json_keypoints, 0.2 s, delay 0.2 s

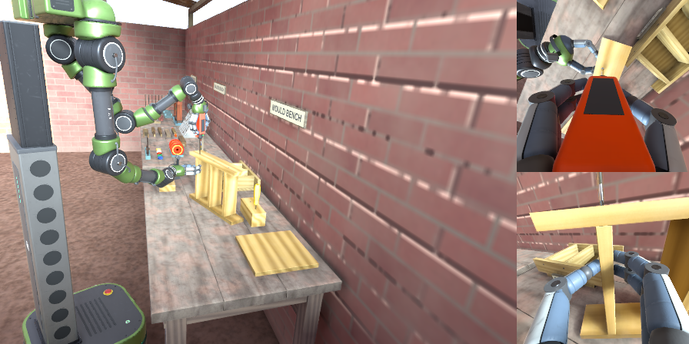R 589 -31 195, 100 -1 0, -1 -100 1, 11, tips 0 -9 143, 12 19 146, -12 19 146. L 603 -35 394, 2 -2 -100, 99 16 2, 35, tips 0 26 144, 12 -27 146, -12 -26 146. Base. Camera -317 -1448 745, 66 68 -31, 74 -67 8
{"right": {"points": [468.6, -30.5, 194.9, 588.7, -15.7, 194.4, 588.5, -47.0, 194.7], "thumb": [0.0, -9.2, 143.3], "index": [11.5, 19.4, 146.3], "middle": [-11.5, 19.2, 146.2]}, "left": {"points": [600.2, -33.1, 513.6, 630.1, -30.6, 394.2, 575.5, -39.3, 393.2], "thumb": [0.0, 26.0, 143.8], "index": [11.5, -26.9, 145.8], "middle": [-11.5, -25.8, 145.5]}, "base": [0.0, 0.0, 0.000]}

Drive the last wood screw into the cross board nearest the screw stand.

{"right": {"points": [470.6, -48.0, 202.4, 589.8, -31.1, 200.9, 590.9, -51.0, 201.0], "thumb": [0.0, 18.3, 125.6], "index": [11.5, -6.5, 135.8], "middle": [-11.5, -5.7, 135.8]}, "left": {"points": [604.3, -36.0, 518.9, 624.6, -33.1, 398.9, 584.4, -38.6, 398.8], "thumb": [0.0, -6.0, 129.7], "index": [11.5, 0.3, 136.5], "middle": [-11.5, 0.4, 136.6]}, "base": [0.0, 0.2, 0.000]}
